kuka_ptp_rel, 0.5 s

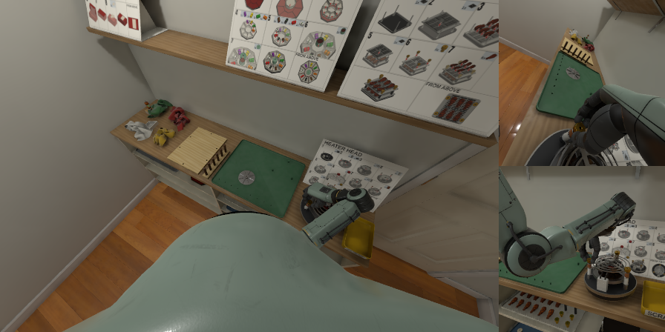R joints 63 15 93 39 -108 -84, 388 -344 1012, 1 0 -100, 84 55 0, 17, tips 21 37 148, 31 72 150, 8 74 149, -14 51 67. Torso joints 839. Base. Camera 100 -7 1807, 56 -5 -83, -10 -100 0

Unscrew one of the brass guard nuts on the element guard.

PTP_REL {A1 0.53, A2 -5.66, A3 7.97, A4 -2.59, A5 8.86, A6 15.34}
GRIP(18.5)
SET_thumb({thumb_x 0.4, thumb_y -14.5, thumb_z 3.9})
SET_index({index_x 1.0, index_y 6.7, index_z 2.1})
SET_middle({middle_x 0.2, middle_y 6.6, middle_z 2.1})
